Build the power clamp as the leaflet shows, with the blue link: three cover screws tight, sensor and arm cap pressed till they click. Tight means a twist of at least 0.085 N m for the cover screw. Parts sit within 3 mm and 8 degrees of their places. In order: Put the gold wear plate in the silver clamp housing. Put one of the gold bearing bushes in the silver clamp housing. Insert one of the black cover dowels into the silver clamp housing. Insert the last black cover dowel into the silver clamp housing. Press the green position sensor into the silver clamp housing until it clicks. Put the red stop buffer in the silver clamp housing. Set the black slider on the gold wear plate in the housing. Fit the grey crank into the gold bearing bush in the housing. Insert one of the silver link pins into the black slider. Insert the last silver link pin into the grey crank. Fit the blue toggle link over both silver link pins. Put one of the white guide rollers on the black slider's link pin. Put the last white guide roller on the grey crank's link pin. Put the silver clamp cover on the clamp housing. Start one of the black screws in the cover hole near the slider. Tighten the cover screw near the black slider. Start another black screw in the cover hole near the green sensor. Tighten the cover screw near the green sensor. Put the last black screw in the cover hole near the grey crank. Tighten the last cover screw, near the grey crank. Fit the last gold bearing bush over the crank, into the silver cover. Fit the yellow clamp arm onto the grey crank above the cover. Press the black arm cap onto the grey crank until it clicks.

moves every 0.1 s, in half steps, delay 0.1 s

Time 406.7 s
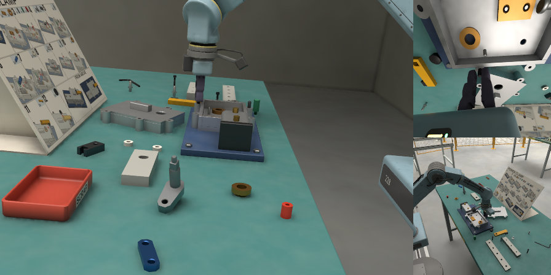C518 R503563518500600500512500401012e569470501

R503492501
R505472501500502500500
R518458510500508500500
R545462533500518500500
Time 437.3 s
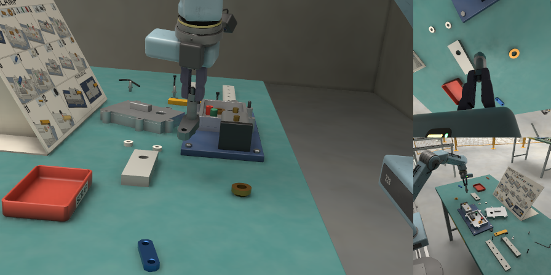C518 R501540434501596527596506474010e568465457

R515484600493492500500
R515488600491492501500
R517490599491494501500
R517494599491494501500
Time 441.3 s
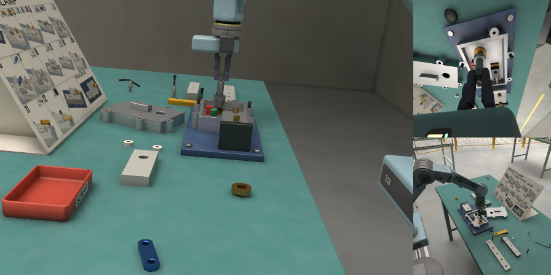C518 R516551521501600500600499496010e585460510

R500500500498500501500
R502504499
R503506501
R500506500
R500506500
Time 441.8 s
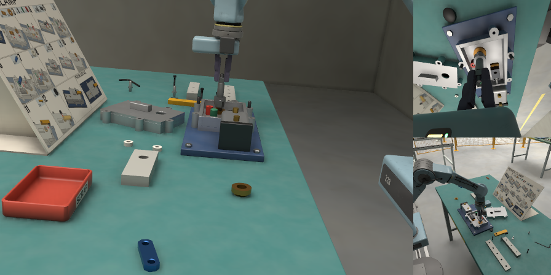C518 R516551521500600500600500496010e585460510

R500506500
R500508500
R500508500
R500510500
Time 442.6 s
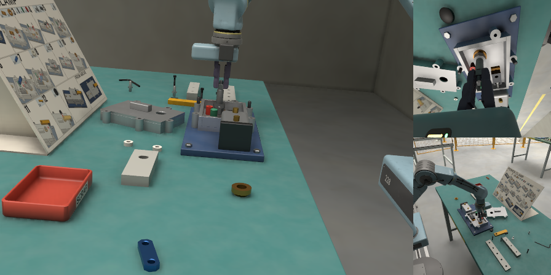C518 R516555521500600500600500496010e584462511

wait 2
R500502500500502500514
R500502500500502500503
R501486502
R500458504500502500500
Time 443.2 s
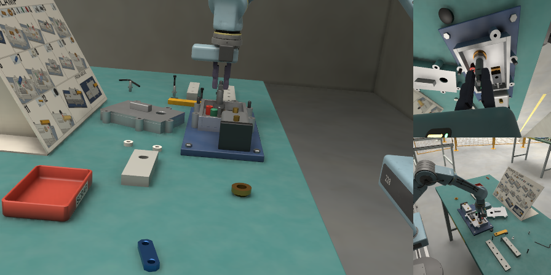C518 R516556521500600499600500496013e584462511

R488448526496522500500
R466460564489556502500
R449482595486578504500
R445498600487584505505
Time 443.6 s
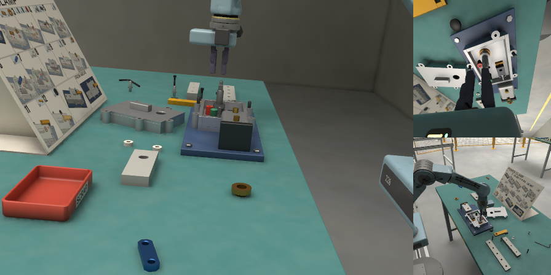C518 R513547528499600496597500476014e584462512

R443508599489586509500
R442516602490586511500
R444524601491584512497
R441534605494584513500
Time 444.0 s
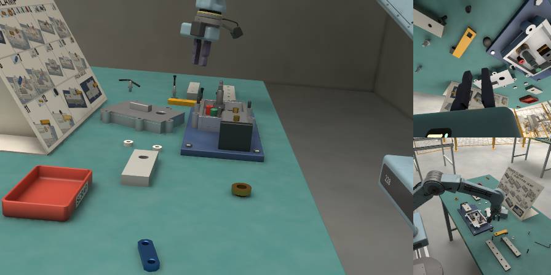C518 R501548550489599490564500423019e577474521

R446546597497578514500
R453556586498570513507
R464558565501554509500
R479554538501532506500
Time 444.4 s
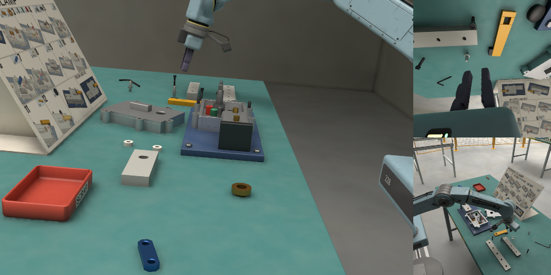C518 R490557571475597497510499401018e568491528

R490538515502514503500
R499518505
hold
hold
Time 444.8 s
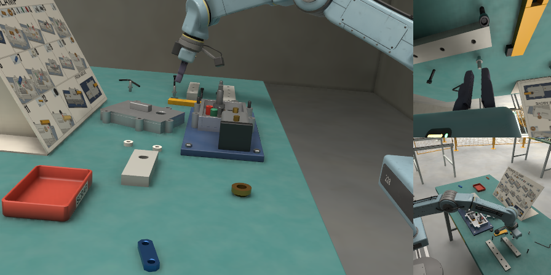C518 R487565576472596501495500400016e566498530

hold
R497508499
R495516499
R493524500
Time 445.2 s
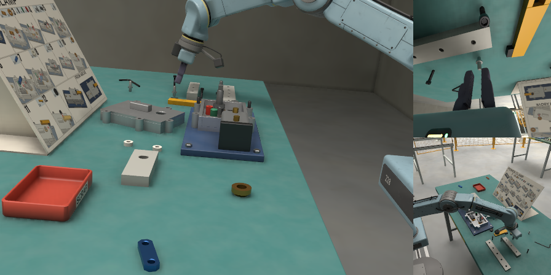C518 R487566576472596501495500400016e566499530

R492524502
R495520503
R497516502
hold
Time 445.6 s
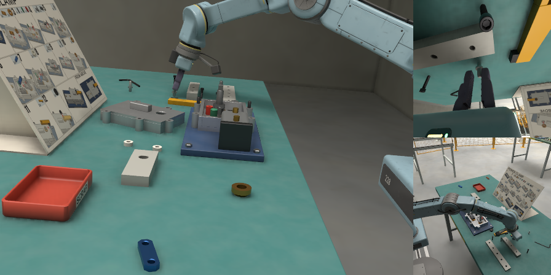C518 R485571577472596501495500400016e564503531

hold
R500500500500500500485
hold
hold
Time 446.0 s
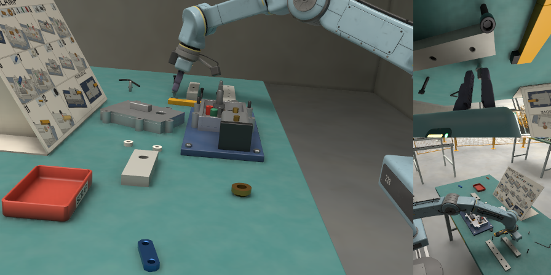C518 R485571577472596501495500400012e564503531

hold
hold
hold
hold
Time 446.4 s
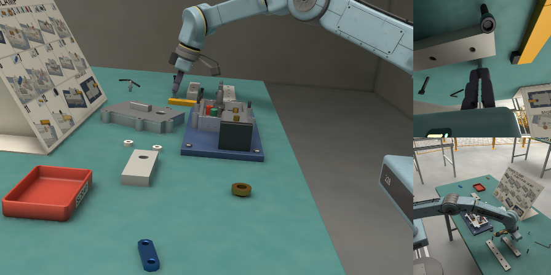C518 R485571577472596501495500400006e564504531

hold
R501474495
R505446488
R517428466
R530428445
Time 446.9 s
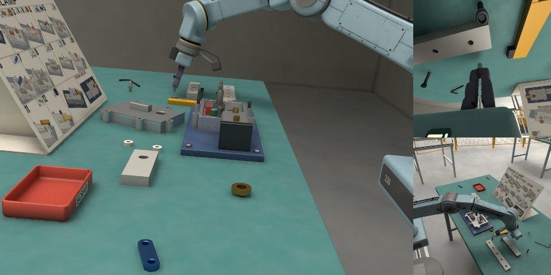C518 R485565576472596501495500400006e565499530

R539430428
R542438422
R544450418
R546454412
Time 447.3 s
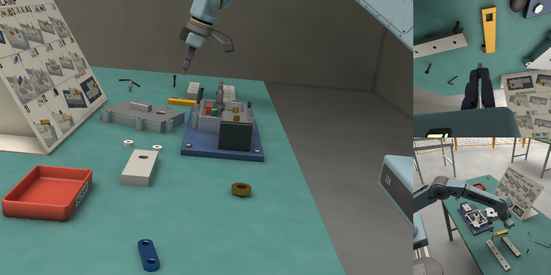C518 R493551561472596501495500400006e573478521

R547460411
R548464409
R550472408
R548478404
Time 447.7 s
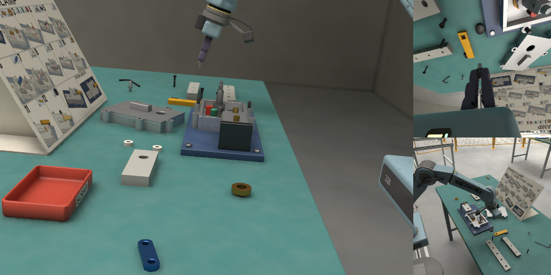C518 R502543545472596502495500400006e583461508

R549488406
R551500405
R548520409
R545538415
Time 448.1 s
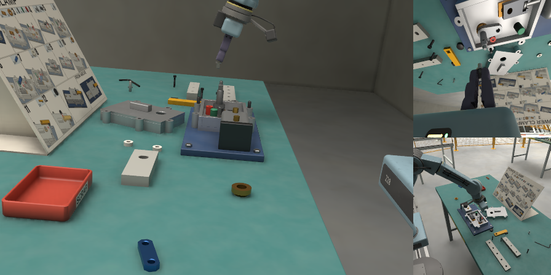C518 R513540524472596502495500400006e593450496

R535560433
R524572453
R513568476
R506552490
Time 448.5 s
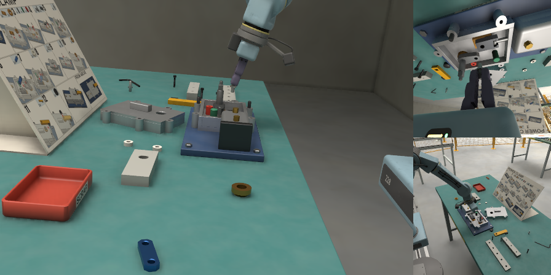C518 R522552506472596501495500400006e593448490

R502530496
hold
hold
hold
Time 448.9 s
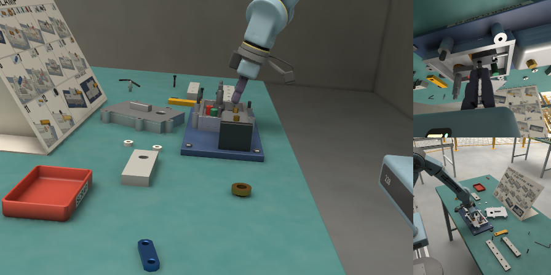C518 R523559505472596501495500400006e590451491

hold
R500502500
R498506501
R498508501
R501506502
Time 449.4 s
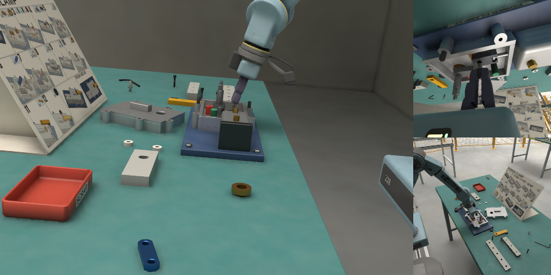C518 R523560505472596501495500400006e589451492

R503506501
R500508500
R499510498
R502510499
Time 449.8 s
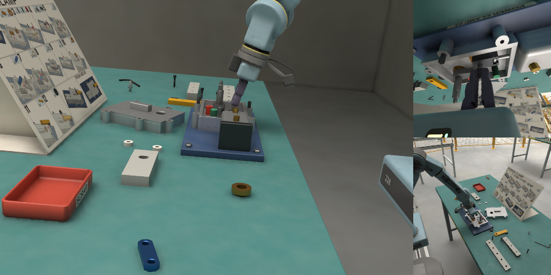C518 R523561505472596501495500400006e589451492

R502510499
R502508499
R500506500
hold
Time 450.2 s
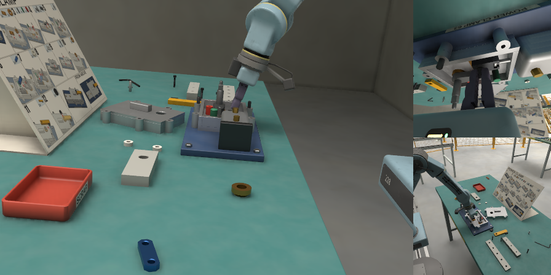C518 R523563505472596501495500400006e587452492

hold
R500500500500500500514
R500500500500500500505
hold
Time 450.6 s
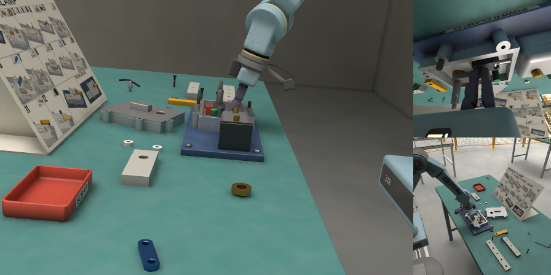C518 R523563505472596501495500400010e587452493

hold
R500486500
R500458500
R490434511500488493500
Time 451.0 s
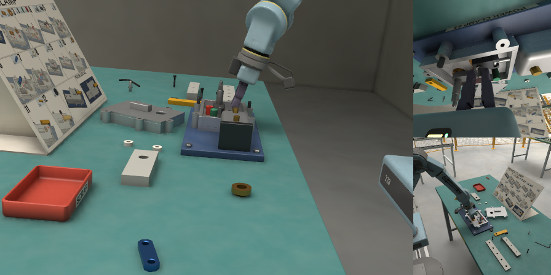C518 R523561505473596501495500400012e588452492

R475424529500470484500
R460428547503454477504
R451446562506440471500
R444466570509432469500
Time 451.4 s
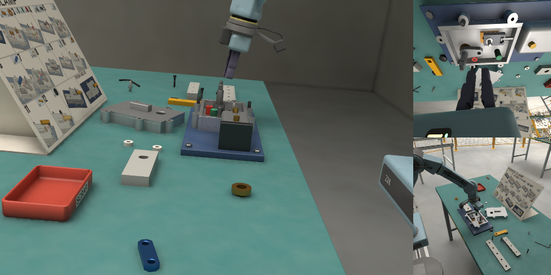C518 R517545512485599498521501402015e591451494

R437482582515428466500
R438490583520426467500
R434498585525422471500
R431504587530422475500
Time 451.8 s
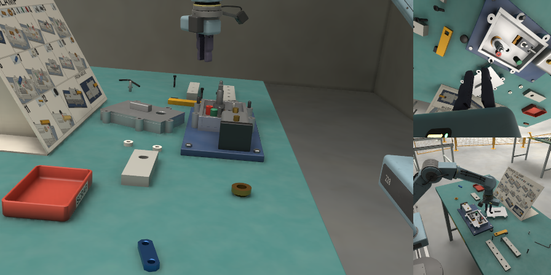C518 R504541530509599508568500427016e575464503

R429510589534422480500
R427516588537424485500
R425518589539422491500
R420522589539422495500
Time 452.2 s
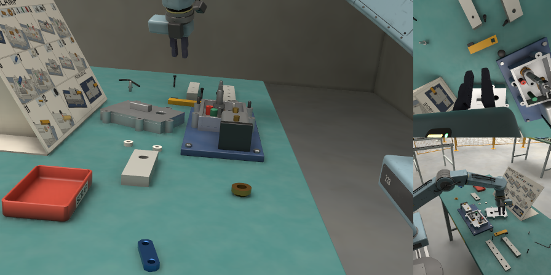C518 R489543549509592538597501476016e561480504

R419528587539422500500
R418534586539422507500e496536540
R421540579536426514500e506534553
R423548574533428516500e505544555
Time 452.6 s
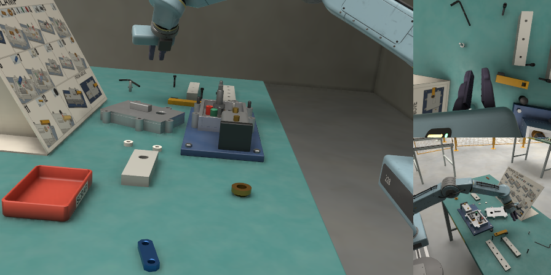C518 R472548568480577560595500532016e557490510

R430558562529434518500e504552554
R440566552523442519500
R458564534514458515500
R475554517507476508500
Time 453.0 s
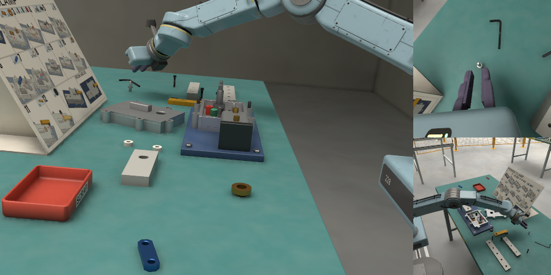C518 R458561581445561557572500569016e557502521

R489530502
R496514498
R499504498
hold
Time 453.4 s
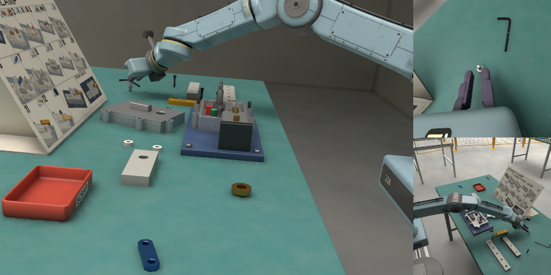C518 R456566582441559554568500574016e556508524

hold
R495506503
R490510506501500502500
R486514511
R484514512
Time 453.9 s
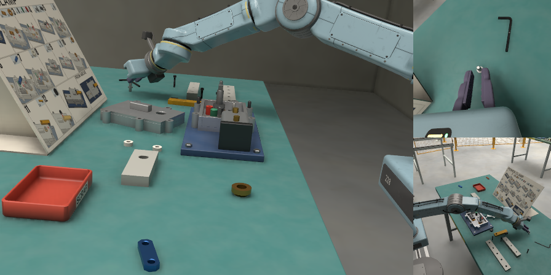C518 R455567583440559555568500574016e556511524

R486514511
R489512509
hold
hold
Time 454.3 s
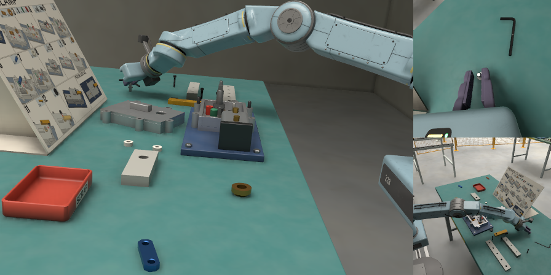C518 R452570585440559555567500574016e554519525

R500500500
R499502498500500500484
hold
R500498500
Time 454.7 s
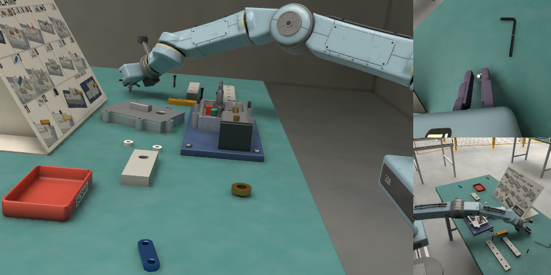C518 R452570585440559555567500574016e554520525

hold
hold
hold
hold
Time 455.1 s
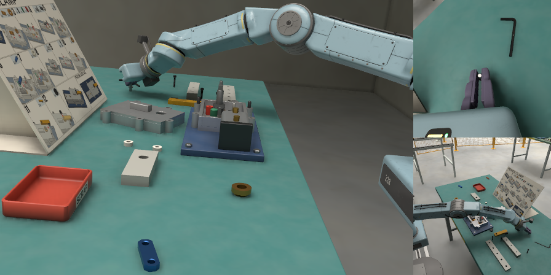C518 R452570585440558555567500574006e554519525

hold
R502474499
R504444495500502500500
R517418481500512500500
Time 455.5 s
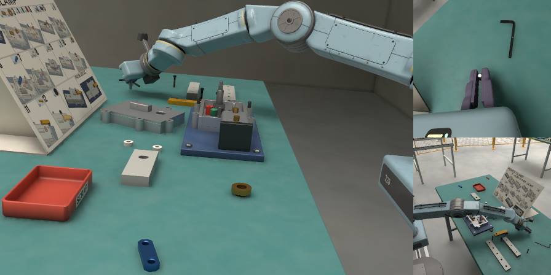C518 R452568585440558555567500574006e554518525

R531408466500522500500
R547412449499534498500
R559426439499542498500
R568440427500550500500
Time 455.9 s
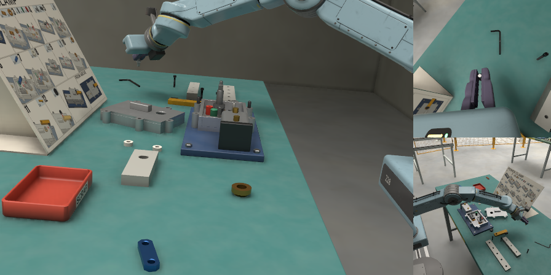C518 R460549577452559565580500560006e557498517

R575450423500554500500
R578462419501556497500e507444421
R580470415501556497500
R582478414500556500500
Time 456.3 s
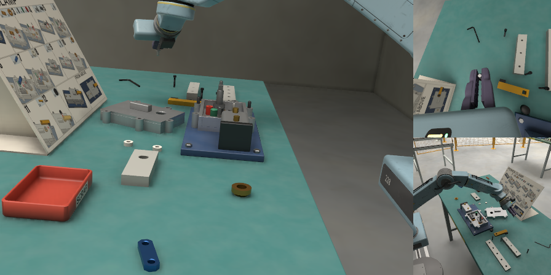C518 R474539562476559577595501530006e558481499

R582484412500558500500
R581494410501560497500
R582502407501560497500
R581510405499558498500
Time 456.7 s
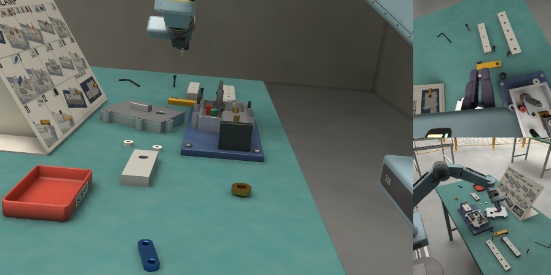C518 R494536541513559580599500483006e559475484

R580520408499556498500
R577534410499554498500
R571548416501552497500
R553566433501540497500e482522490
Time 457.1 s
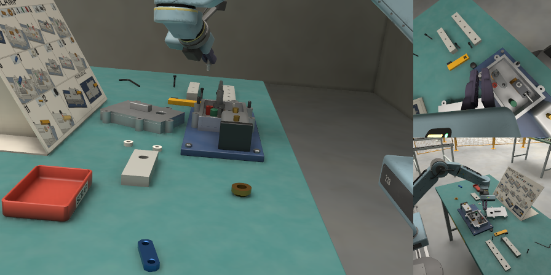C518 R511541521544560567584500446006e559473474

R533578457499526498500e478530502
R518570480
R505552492500504500500
R499526498
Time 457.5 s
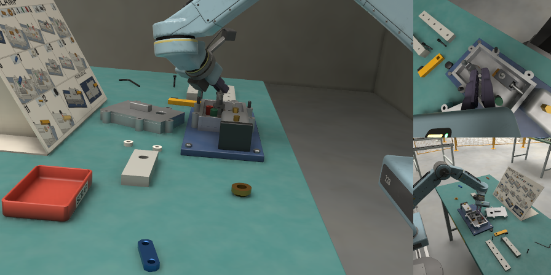C518 R517556513555559559574499433006e555479473

hold
hold
hold
hold
R500502500
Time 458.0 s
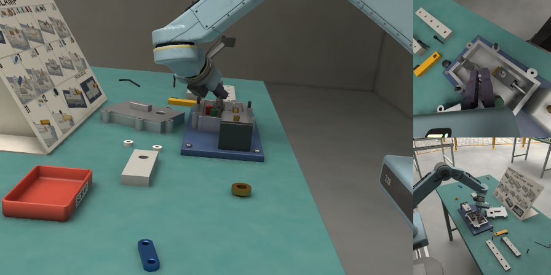C518 R517558513555559559574499433006e554481473

R500506500499502498500
R500508500
R501508502500500500500
R500506500
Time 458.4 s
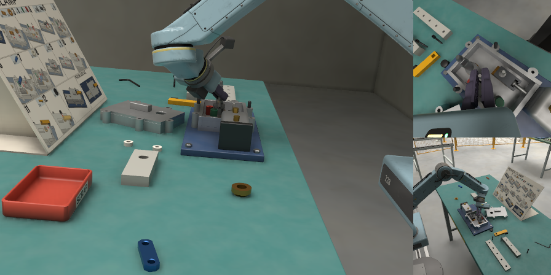C518 R517559513556559559573499432006e553482473

R500506500
R500510500
R500512500
R500512500
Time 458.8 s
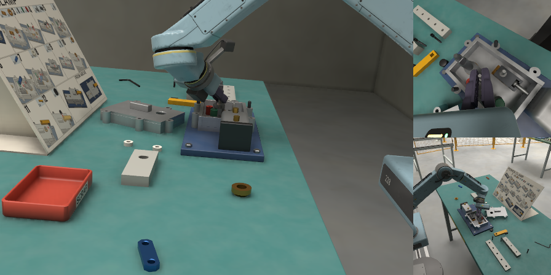C518 R517560513555559559574499432006e553482473

R500508500
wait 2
R500500500
hold
R500500500500500500514
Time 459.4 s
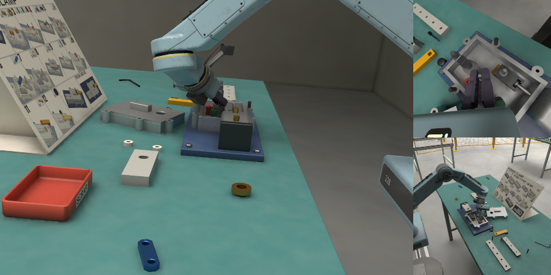C518 R517562513555559559574499432006e552483473

R500500500500500500505
hold
hold
R500496500
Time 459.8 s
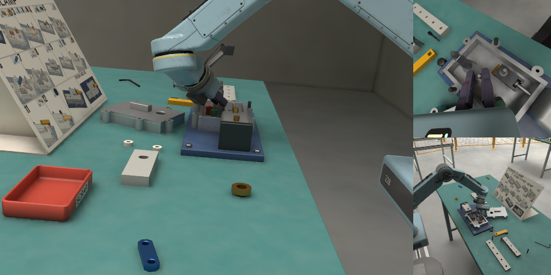C518 R517562513555559559574499432011e552483473

R502474499
R501452490498498501500
R494444459494492506500
R486452425489484509514
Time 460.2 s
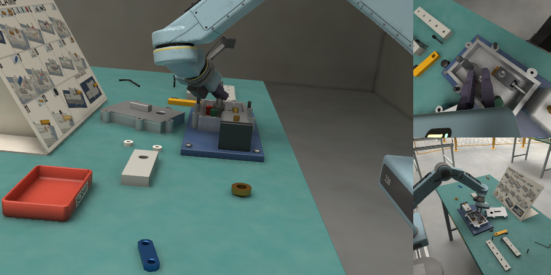C518 R517557512555560559574499433011e554480472

R482466404486480511500
R480478396484478512500
R480488391481478511500
R480494388481476511500
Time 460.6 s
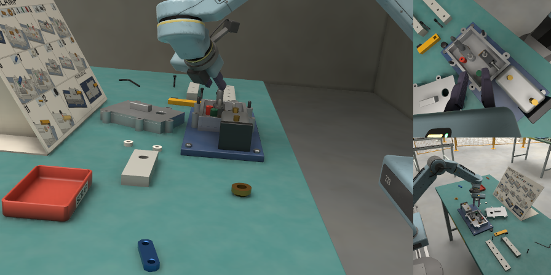C518 R514549497543568559581499442026e561471465

R481496393481476511500
R480498391480478510500e511490479
R479502389479478508500
R480504391479478508500
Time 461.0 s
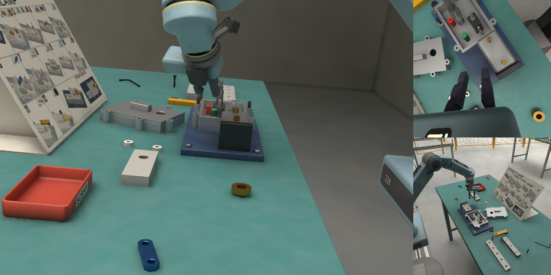C518 R509548470525580554591499459025e565468459

R480506388479478508500
R481506390479476508500
R481510390480476505500
R483510389479478503500
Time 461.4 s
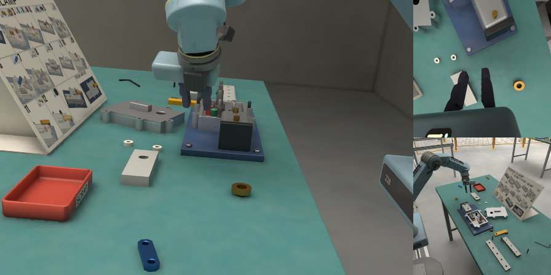C518 R504549446512589545597499476025e565469453

R482514387479478503500
R481514390479478503500
R481516390478478502500
R482518392478478502500
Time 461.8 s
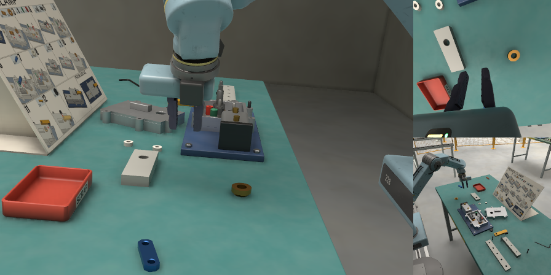C518 R501551424504594534600499491025e562474446

R482522392477478500500
R483526389478478499500
R482532392478478499500
R485536397480478498500
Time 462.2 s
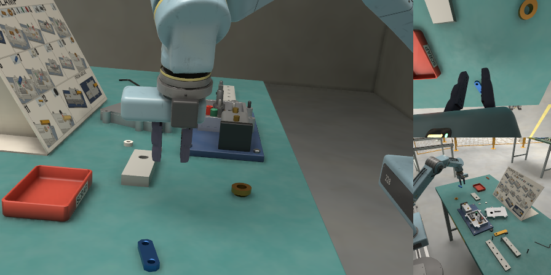C518 R496556397499599516599499510025e558484437

R486546406482480497500
R489552418485484498500
R491552445487490498500
R495544473493494500500
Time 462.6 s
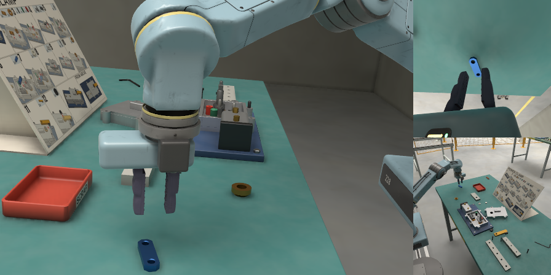C518 R494565376500600503597500525025e554499428

R497526490
R499508498
hold
hold
